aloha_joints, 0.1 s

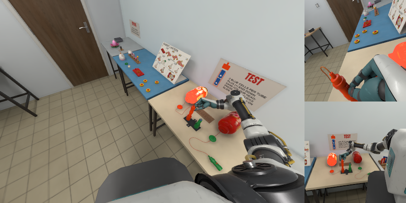R joints 15 53 64 118 -80 -17, 427 -402 124, -16 86 -49, 98 19 1, 0, tips 14 41 124, 17 51 126, 6 45 65, -10 42 58, -22 41 53. Torso joints 391. Base. Camera 75 -23 691, 64 -14 -76, -21 -98 0
[0.260, 0.919, 1.123, 2.054, -1.400, -0.302, 0.00, 0.014, 0.041, 0.124, 0.017, 0.051, 0.126, 0.006, 0.045, 0.065, -0.010, 0.042, 0.058, -0.022, 0.041, 0.053, 0.391, 0.000, 0.000, 0.000]

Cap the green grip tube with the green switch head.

[0.287, 0.914, 1.083, 2.042, -1.426, -0.315, 0.00, 0.015, 0.046, 0.122, 0.018, 0.044, 0.123, 0.006, 0.044, 0.066, -0.010, 0.042, 0.058, -0.022, 0.041, 0.054, 0.391, 0.000, 0.000, 0.000]
